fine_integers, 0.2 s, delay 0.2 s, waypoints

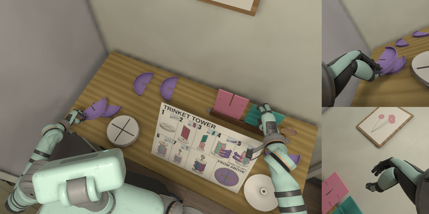R 454 -391 392, 65 17 -74, 72 19 67, 32, tips 13 17 105, 20 61 105, 5 62 105. L 364 375 104, 35 -29 -89, -93 -24 -29, 0, tips 13 -31 104, 21 -40 105, 6 -41 105. Base. Camera 1 -215 1222, 42 19 -89, 30 -95 -6
45422,-39137,39249,15757,20495,7864,3194,1261,1709,10470,1980,6149,10513,525,6176,10549,36364,37465,10433,-23639,19321,-7393,0,1269,-3081,10401,2100,-4032,10499,614,-4126,10501,0,0,0

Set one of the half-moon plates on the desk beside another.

45523,-39180,39237,15792,20472,7965,3151,1287,1747,10483,1978,6171,10516,522,6178,10553,33054,45649,6291,-24957,17362,-6740,0,1678,-5859,8953,1513,-2682,9733,301,-2726,9629,38,-31,-2
